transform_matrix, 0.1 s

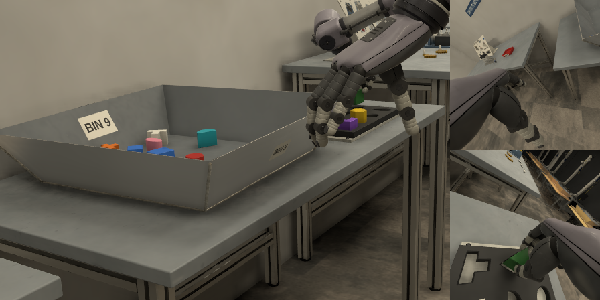R 184 -714 797, 0 -1 -100, -94 -34 1, 30, tips 15 20 124, 22 64 126, 5 66 125, -12 43 56, -28 40 51. L 487 386 956, 0 0 -100, -100 0 0, 96, tips 15 12 123, 26 -105 124, 5 -106 125, -16 -106 122, -40 -102 103. Base. Camera 712 1146 1149, -7 -96 -26, -99 9 -6
right matrix: 0.336 -0.942 -0.005 0.184 -0.942 -0.336 -0.008 -0.714 0.006 0.007 -1.000 0.797; gripper: 0.030; thumb: 0.015 0.020 0.124; index: 0.022 0.064 0.126; middle: 0.005 0.066 0.125; ring: -0.012 0.043 0.056; little: -0.028 0.040 0.051
left matrix: 0.000 -1.000 0.000 0.487 -1.000 0.000 0.000 0.386 0.000 0.000 -1.000 0.956; gripper: 0.096; thumb: 0.015 0.012 0.123; index: 0.026 -0.105 0.124; middle: 0.005 -0.106 0.125; ring: -0.016 -0.106 0.122; little: -0.040 -0.102 0.103
base: 0.000 0.000 0.000

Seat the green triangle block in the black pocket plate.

right matrix: 0.361 -0.933 -0.010 0.184 -0.933 -0.361 -0.015 -0.714 0.010 0.015 -1.000 0.794; gripper: 0.015; thumb: 0.016 0.031 0.122; index: 0.021 0.057 0.124; middle: 0.005 0.060 0.123
